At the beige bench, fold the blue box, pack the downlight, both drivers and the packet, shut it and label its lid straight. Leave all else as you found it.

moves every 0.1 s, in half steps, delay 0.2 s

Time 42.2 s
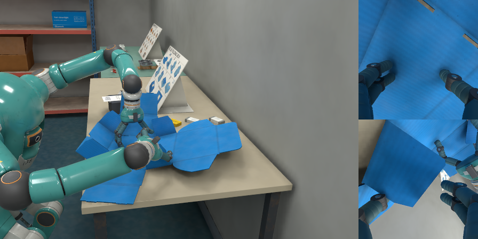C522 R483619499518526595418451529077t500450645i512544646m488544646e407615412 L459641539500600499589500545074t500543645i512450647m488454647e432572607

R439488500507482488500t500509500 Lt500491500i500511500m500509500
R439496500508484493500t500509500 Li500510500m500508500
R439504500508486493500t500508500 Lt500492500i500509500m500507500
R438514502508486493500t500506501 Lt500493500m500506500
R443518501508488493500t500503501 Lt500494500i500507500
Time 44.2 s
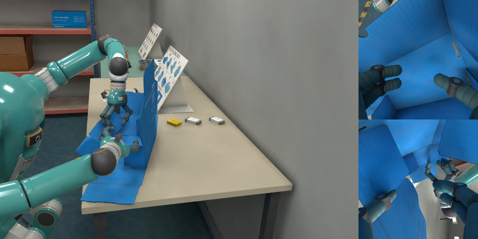C522 R457617499507515599407466512072t500455646i512544646m488544646e390618402 L440626544496598480549519585044t500530630i512469631m488469631e420563626

L426482513489464530500t500502500i500502499m500502499
L451488540490466533500t500496495i500505498m500504499
L480494558488468531500t500499497i500499500m500498501
L518502539492480517500
L544506509498492503500
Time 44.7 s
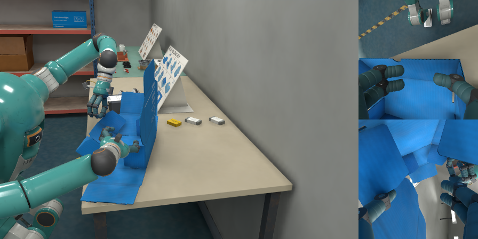C522 R457617499507515599406467512072t500455646i512544646m488544646e390618402 L423621551481591464510538592038t500529630i512474630m488474629e409566642

Rt500493499 L556500493501498496500
L563498494500498490500t500502501
L568502495497498490500e514496483
L569508493497498490500t500504502
L567514492497498490500
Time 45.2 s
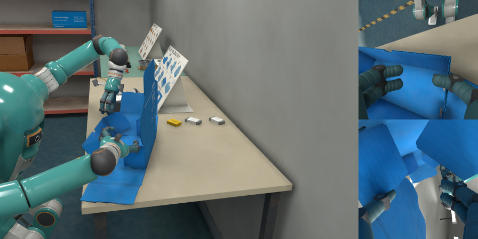C522 R457617499507515599406467512072t500455645i512544646m488544646e390618402 L436619552486592462506539592041t500529628i512471630m488470631e411566640

L561516494499498492500t500504502
L538514497499498494500
L515508497
hold
Lt500502501
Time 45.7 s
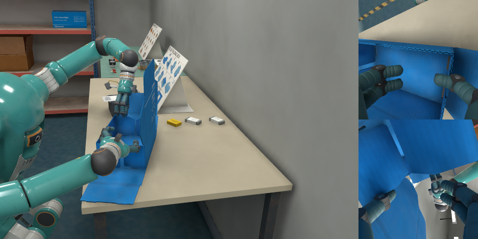C522 R457617499507515599406467512072t500455645i512544646m488544646e390618402 L448621551492592462506539592044t500532630i512471630m488470631e415567637

R503518500501500506500t500493500
R501522498498498493500 Lt500501501
R500526497498496480500
R500528497497494475500
R500528497497494478500 L506496505
R502522497499496489500t500493500 L517458524496500499500
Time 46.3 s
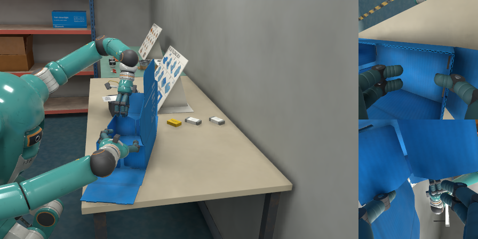C522 R456619499507516599402482509073t500454645i512544646m488544646e390621402 L448621551492592462506539592044t500532630i512471630m488470631e415567637

R504518498500500500500 L528422542492500497500
L535412558491498495500t500499499
Rt500496500 L538420571491498495500
Rt500502500i500496500m500498500 L541428581490498497500
Rt500506500i500493500m500495500 L538444588488498496500
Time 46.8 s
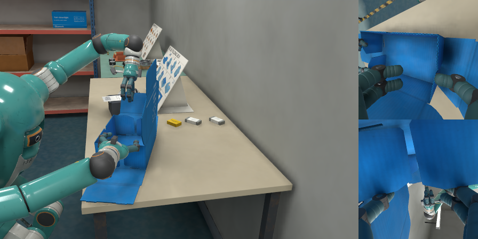C522 R456620499507515599401489508076t500452646i512546646m488544646e389622402 L454602563495590456506544589044t500532630i512471630m488470631e408566643

Rt500507500 L531474600484498498500e465514538
Ri500495500m500497500 L525500611479500501500e460526545
Rt500501500i500498500m500501500 L521518616478500503500e461534543
Rt500499500i500499500 L518530613479500501500e466534537
Rt500498500i500500501m500502500 L514548605482500501500e468530531
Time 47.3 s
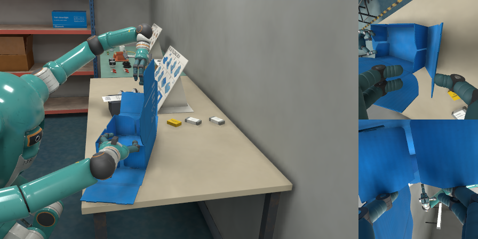C522 R457620498507516599401489509066t500459645i512542646m488540646e389622402 L462597594496579439505561579044t500531629i512471630m488470631e399572653

Rt500497500m500502500 L511566595483500502500
L509578589486500502500
Ri500499500m500502500 L508582577490500500500
Rt500497500i500499500 L503584541503500500500
L500582503518500499500
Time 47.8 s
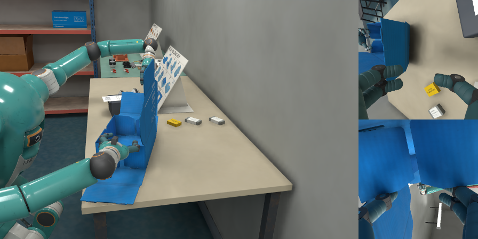C522 R456620498507516599401489509069t500457645i512544647m488542646e389622402 L464613616495570429505571570044t500531629i512471630m488470631e393580659

L501580483530500498500
Ri500499500 L500580477535500497500
L500580474542500498500
L500570474542500498500
Ri500499500 L501540483527500498500
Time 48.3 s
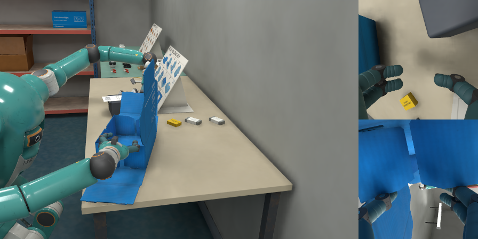C522 R456620498507516599401489509070t500457645i512544647m488543646e389622402 L464636614496587451506549587044t500531629i512471630m488470631e394582660

hold
hold
hold
hold
R503516500 L499492466484500500500e498494499
L496480431468498502500
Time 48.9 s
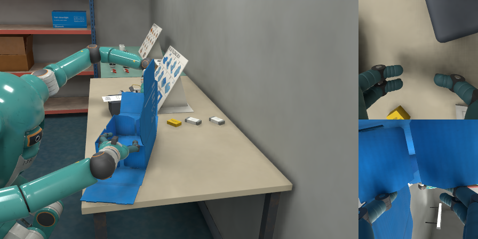C522 R456620498507515599401489509070t500457645i512545647m488543646e389622402 L464641612497592462506538592044t500531629i512471630m488470631e396581659

R506516499 L495468419453498504500
L496460421443500504500
R506516499 L497454424446500504500
L496450421453500504500
L497452414465500503500
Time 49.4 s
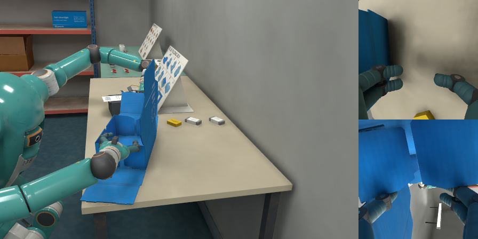C522 R457620499507515599401489509070t500457645i512545647m488543646e390622402 L462633594496572431505569572044t500531629i512471630m488470631e396583659

L498460409482500501500
L494478404499500502500e530486478
L493494403513500500500e536478470
L496510415527500498500e542476462
L496520433538500497500e544466453
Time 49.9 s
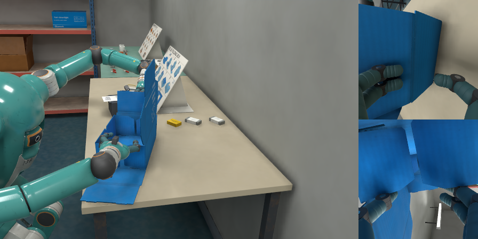C522 R457620499507515599401489509070t500458645i512546646m488543646e390622402 L461622569494558419503581558044t500531629i512471630m488470631e403581654

L498526458548502497500m500499501
L499530476555502498500t500499500
L502530491557500496500t500496499i500501500m500501500
L503530500554500496500t500495499i500503500m500503500
L502536504548500497500
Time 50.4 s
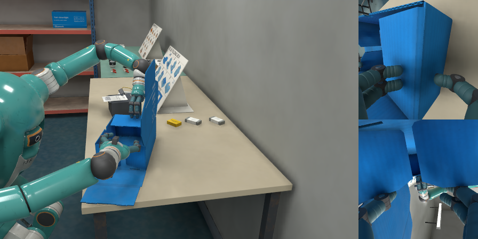C522 R457620498507515599401489509072t500456645i512546646m488543646e390622402 L460628556496586448506552585043t500531629i512470630m488470630e414570640

L502542507542500498500
R502512501 L502544507535500497500m500502500
R502508501 L502544507528500499500t500499500i500502500m500502500
R502506501 L502540504523500500500t500498500i500503500m500503500
R503502500 L500532503518500499500i500503500
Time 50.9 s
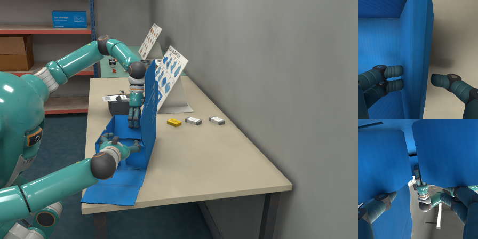C522 R457620498507516599401489509072t500456645i512546646m488543646e390622402 L460638558499599487507513599036t500526629i512473630m488473630e421565626

L500520503512500497500t500497499i500504499m500504499
L501512506507500498500t500496499i500504500
L501504506500500500500t500496499i500504500m500504500
L501500506496500502500t500496499i500504500m500504500
L501498506493500502500t500496499i500504499m500504499
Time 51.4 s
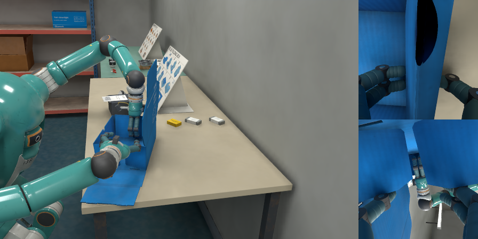C522 R457620498507516599401488509072t500455645i512546646m488543646e390621402 L460643559500600497507503600028t500522628i512477629m488477629e423565622

L501498506493500499500t500496499i500505499m500505499
L502496507493500499500t500496499i500506499m500505499
L502496507493500499500t500496499i500506499m500506499
L500498503492500501500t500495499i500506498m500506498e493498509
L500500500493500502500t500495499i500506498m500506498
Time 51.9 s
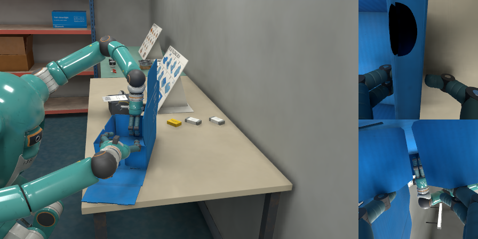C522 R457620498507516599401488509072t500455645i512545647m488543646e390621402 L460642560500600490507510599017t500516626i512482629m488482629e421566626

L501498496494500501500t500494498i500506498m500506498
L501498496493500499500t500493498i500506499m500505499
Lt500493497i500506499m500505499
Lt500492497i500506499m500505499
Lt500492496i500506498m500506498
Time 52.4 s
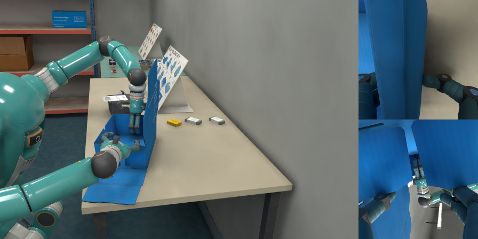C522 R457620498507516599401488509072t500455645i512544647m488543646e390622402 L460642560499599485506515599007t500512626i512488628m488488628e420566628

Lt500490495i500507497m500507498
Lt500489494i500508496m500508497
L501500498504500501500i500509496
L500506500518500499500t500491495i500507497m500507497
L500512500527500498500t500493496i500505498m500505498
L500518500518500499500t500495497i500504498m500504499
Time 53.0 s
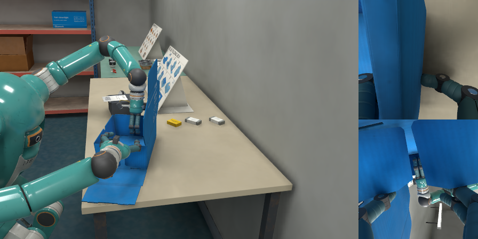C522 R457620498507516599401488509072t500455645i512544647m488543646e390622402 L460642560499599488506512599005t500511628i512489630m488489629e421565626

L500526503507500501500t500496498i500503499m500502500
L500534503504500501500t500496499i500502501m500501501
L500536503t500497500i500502501
L499530502m500502500
Lt500498501
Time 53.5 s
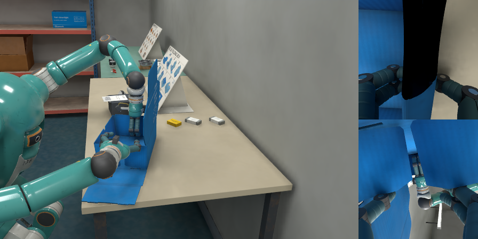C522 R457620498507516599401488509072t500454645i512544647m488543646e390622402 L461644561501600499506501600005t500511627i512489629m488489629e423564621

hold
hold
hold
hold
L499532504
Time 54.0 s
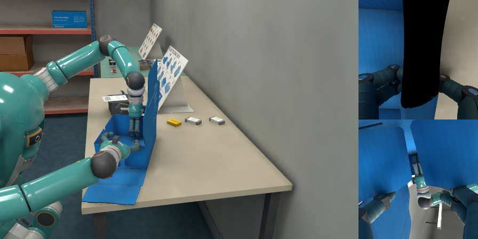C522 R457620498507516599401488509072t500454645i512544647m488543646e390622402 L461644560501600499506501600005t500511627i512489629m488489629e423564621

L499536504
L499538504
L498540503m500501500
L498542503
hold
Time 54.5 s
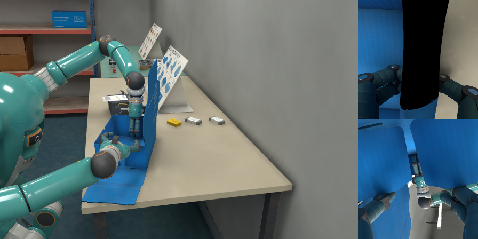C522 R457620498507516599401488509072t500454645i512543647m488543646e390622402 L461645560501600499506501600005t500512627i512489629m488489629e423564621

hold
L499542504
L499544504
L499546504
hold
hold
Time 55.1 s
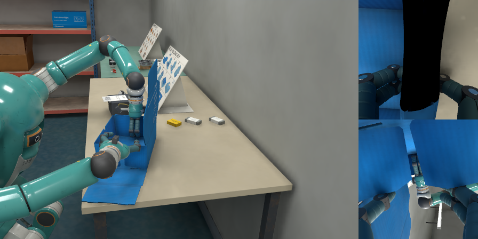C522 R457620498507516599401488509072t500454645i512543647m488543646e390622402 L461645560501600499506501600005t500512627i512489629m488489629e423565621

R503504502 L498532503t500499500i500501500
L497518500t500500499i500501500m500501500
R502502501 L498504499t500502500i500499500m500498500
L498492496t500499501i500501500m500501500
L500490497499500502500t500493498i500506498m500505498
R500502500 L500494497494500501500t500487493i500510494m500510495
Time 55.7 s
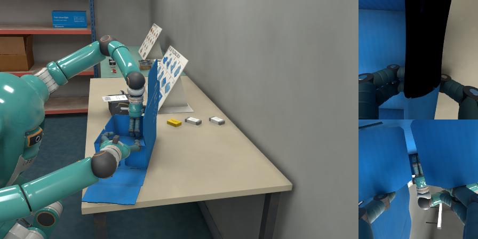C522 R457620498507516599401488509072t500454645i512543647m488543646e390622402 L460644560500600499506501600008t500513628i512488630m488488630e423564621

L500498500494500501500t500486491i500511494m500510495
L500498500494500501500i500511494m500511495
Ri500501500m500501500 L500498500493500499500
L500498500492500501500t500487491
L502498501492500501500
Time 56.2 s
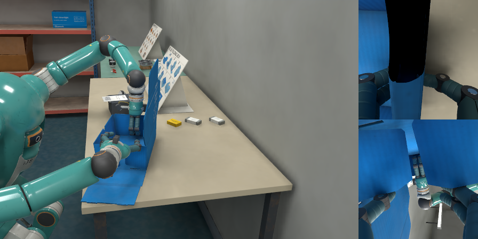C522 R457619498507516599401488509072t500454645i512543647m488543646e390621402 L460643560500600494506506600004t500511628i512490630m488490630e422565624

L502498501493500499500
L500498500492500501500
Rt500501500 L500498500492500501500
hold
hold
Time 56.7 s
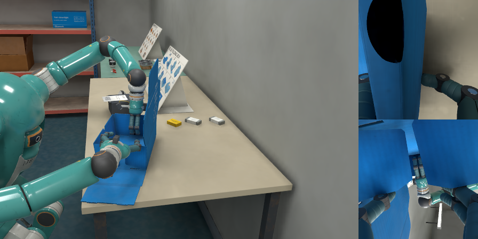C522 R457619498507516599401488509073t500454645i512544647m488544646e390621402 L460642560499599487506513599005t500511629i512489631m488489630e421566627

L500504500513500500500t500488492m500510494
L500510500524500499500t500491494i500508495m500508495
L501516498518500499500t500493496i500506497m500506497
L500520500508500499500t500494496i500505497m500504498
L499524502t500495497i500503498m500503499
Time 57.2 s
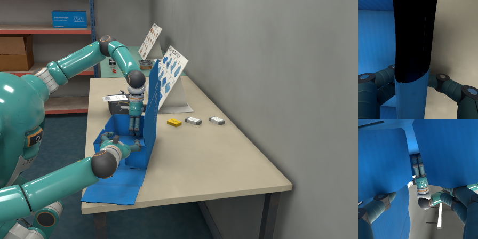C522 R457619498507516599401488509072t500455645i512544647m488544646e390621402 L460644560500600499506501600004t500512628i512490630m488490629e423565622

Rt500500501 L499530502503500502500t500496498i500503499m500502500
L499530502t500497500m500502500
Li500502500
Rt500502500
Lt500497500
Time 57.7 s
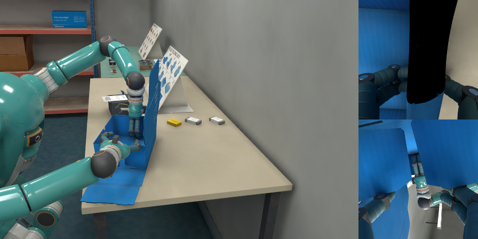C522 R457619498507516599401488509073t500454646i512544647m488544646e390621402 L461644560501600499506501600005t500512628i512490629m488490629e423565621

R502504501 Lm500501500
R501508511
R500510520
R499490514499498502500 Lt500498500
R500470497496502505500t500504496i500496495m500496495
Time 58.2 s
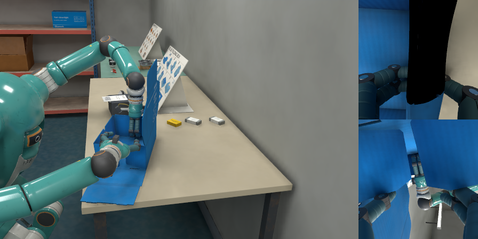C522 R457620500507516599401488509072t500454646i512544647m488544646e391622403 L461644560501600499506501600005t500512628i512490629m488490629e423565621

R501466457483520522500t500508491i500488484m500488484
R498478422466538540500t500510486i500488485m500488485
R495488409457548548500t500510489i500495494m500495494
R494500411456548549500t500509497i500498502m500499502
R492518420456548549500t500496503i500498498m500498498
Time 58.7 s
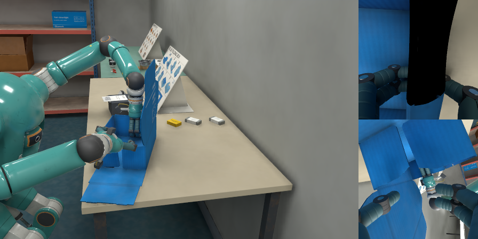C522 R456614487522540589412469536048t500466633i512532633m488531632e380598396 L461644560501600499506501600005t500512627i512490629m488490629e423565621

R491536427456550549500t500496499
R492552433456550549500t500499495
R491562437456548549500t500503495
R490568439455550551500t500509495i500495498m500495498
R493568438455550551500t500502499i500501500m500501500
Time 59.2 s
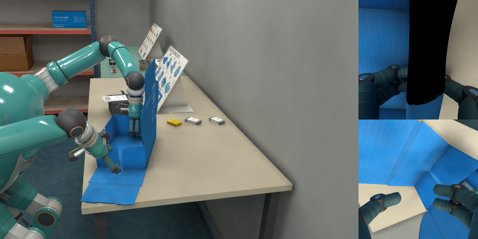C522 R452628465525585547462464585044t500468630i512529631m488529630e375588396 L461644560501600499506501600005t500512627i512490629m488490629e423565621

R494568437456550549500i500501500
R493566444459546546500
R496550469472528529500
R501532493
R502518501499502502500
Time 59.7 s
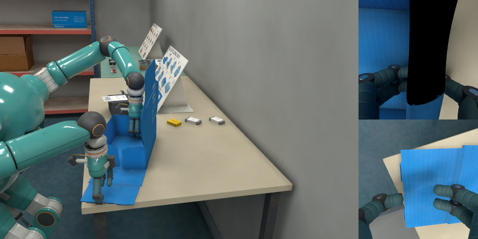C522 R449643451502599511505489599043t500470629i512529630m488530630e389596400 L461644560501600499506501600005t500512627i512490629m488490629e423565621

R502512504
R503506510
R503502515
R505502517
R503502515
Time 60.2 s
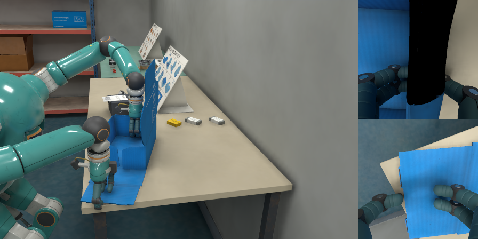C522 R449645453501599511506489599043t500469629i512529630m488530630e391597401 L461644560501600499506501600005t500512627i512490629m488490629e423565621

Rt500502500
hold
Rt500505500
Rt500506499
R502502507t500507499
R504488508507498501500t500508499
R504470511512498501500
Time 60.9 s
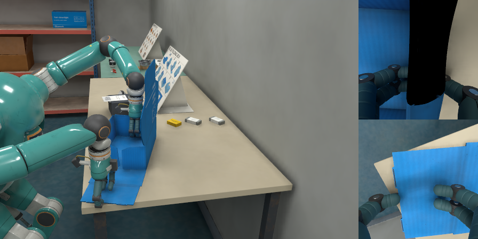C522 R449645454501599510506490599048t500465630i512529630m488530630e392597402 L461644560501600499506501600005t500512627i512490629m488490629e423565621

R504458514513500500500t500510498
R504456518514500498500
R504458524514500498500t500512497
R505458529516498500500t500513496
R506460535516498500500
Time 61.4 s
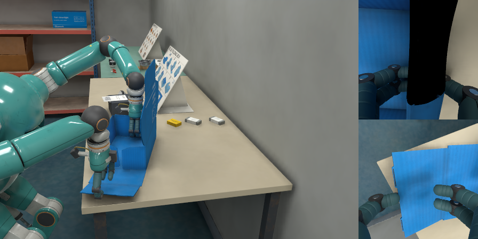C522 R450633456502598521507479598048t500465631i512529630m488530630e391595401 L461644560501600499506501600005t500512627i512490629m488490629e423565621

R506466538516498500500t500513496
R506480535513498500500t500511497
R505494519t500507500
R503500487510500500500t500503502
R503506457511500499500t500499503e461486482
